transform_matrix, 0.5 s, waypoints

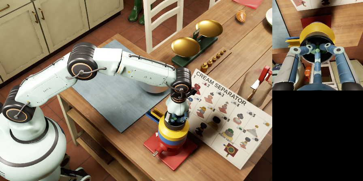R 391 -483 250, 1 -1 -100, -63 -78 0, 13, tips 0 -14 146, 12 7 146, -13 7 146. Base. Camera -224 -810 1303, 46 41 -78, 66 -75 0
matrix: 0.776 -0.631 0.011 0.391 -0.630 -0.776 -0.011 -0.483 0.016 0.001 -1.000 0.250; gripper: 0.013; thumb: 0.000 -0.014 0.146; index: 0.012 0.007 0.146; middle: -0.013 0.007 0.146
base: 0.000 0.000 0.000

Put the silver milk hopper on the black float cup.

matrix: 0.776 -0.631 0.006 0.391 -0.631 -0.776 -0.005 -0.483 0.007 0.000 -1.000 0.264; gripper: 0.031; thumb: 0.000 -0.024 0.147; index: 0.021 0.012 0.147; middle: -0.021 0.012 0.147
base: 0.000 0.000 -0.001
